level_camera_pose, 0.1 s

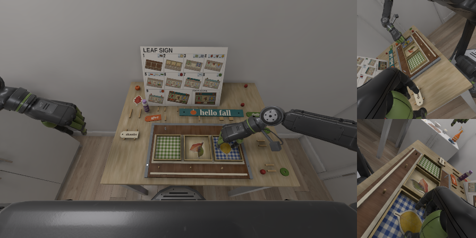R 210 563 234, -1 100 -7, -100 -1 0, 30, tips 15 15 124, 15 78 125, 7 43 74, -10 40 66, -22 39 59. L -351 411 223, 0 100 0, -100 0 1, 19, tips 15 -23 124, 15 -70 125, 6 -44 75, -10 -40 66, -21 -39 60. Base. Head 0 56. Camera 1407, 0 83 56, 100 0 0
R553641309499600493400499500030t500500500i500500500m500500500r500500500l500500500 L412603306500600500400500501019t500500500i500500500m500500500r500500500l500500500 B500500500 E500500

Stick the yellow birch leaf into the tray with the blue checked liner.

R553642308497600499400497501035t500497500i500502500 Li499500500l500500501 E501500
